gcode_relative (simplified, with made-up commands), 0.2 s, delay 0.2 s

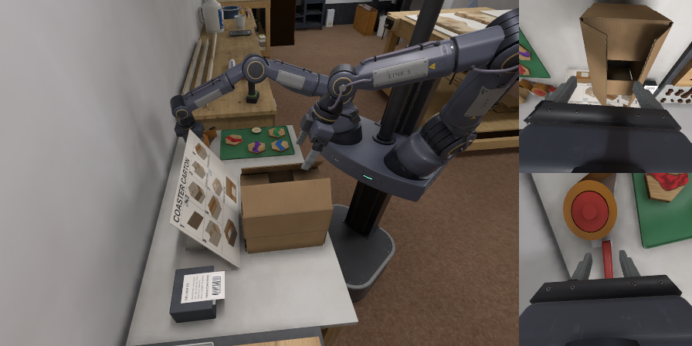R 515 -596 914, -20 -19 -96, -68 73 0, 50. L 439 -53 1125, 25 -23 -94, 66 75 -1, 105. Base. Camera 924 305 1591, -48 -56 -68, -74 68 -3

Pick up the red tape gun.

T1 G91 G1 X0.9 Y0.2 Z-9.2 A0.0 B0.0 C0.3 S50.3
